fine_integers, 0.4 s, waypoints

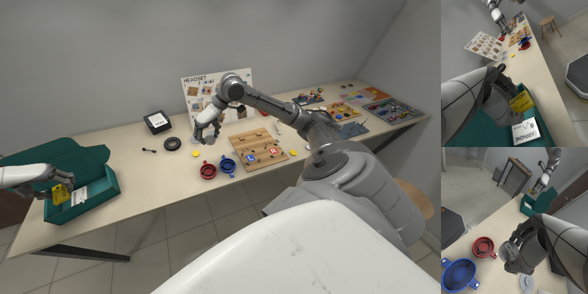R 509 -244 172, 0 0 -100, 14 99 0, 42, tips 13 14 134, 26 74 136, 7 72 136, -11 46 60. L 592 283 153, -1 -2 -100, -9 100 -2, 35, tips 13 -18 134, 25 -70 135, 7 -69 135, -11 -46 60. Base. Camera 120 -43 628, 53 -36 -76, -56 -83 0
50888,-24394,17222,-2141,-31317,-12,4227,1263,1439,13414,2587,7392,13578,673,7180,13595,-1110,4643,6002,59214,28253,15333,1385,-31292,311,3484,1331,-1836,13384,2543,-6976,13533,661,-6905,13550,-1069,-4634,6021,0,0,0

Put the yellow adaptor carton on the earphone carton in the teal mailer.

50821,-24430,17264,-2138,-31317,-19,2761,1163,3034,13213,2478,6635,13322,633,6439,13349,-1108,4646,5995,64695,30651,11445,856,-31339,356,2026,1131,-3238,13187,2542,-6370,13332,682,-6161,13260,-1066,-4595,6031,2,-4,1
